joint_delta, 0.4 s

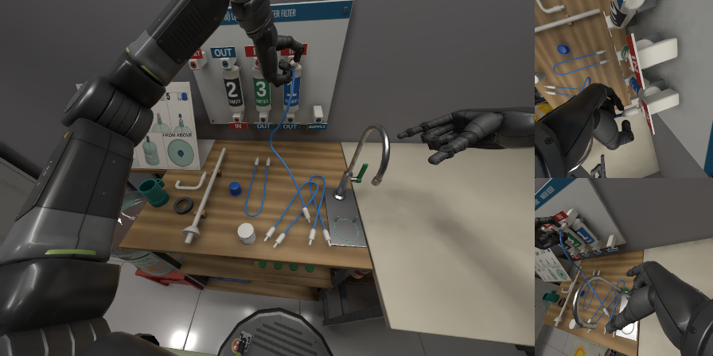R joints -39 121 53 102 -33 42 -145, 524 -158 245, -29 81 -52, 95 16 -28, 72, tips 15 -12 123, 15 106 124, 6 44 74, -10 40 66, -21 39 60. L joints 111 30 -67 73 88 -89 166, 675 115 320, 58 -72 -39, 10 -41 91, 11, tips 17 -28 107, 17 -64 108, 6 -43 67, -10 -42 58, -22 -41 53. Torso joints 182. Base. Head 18 39. Camera 176 25 481, 61 24 -75, 30 -95 -6

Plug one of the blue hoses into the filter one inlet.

R499500500499500500500499t500500500i500500500m500500500r500500500l500500500 L500500500500501499499497t500498500i500500500m500500506r500500506l500501505 B500500500
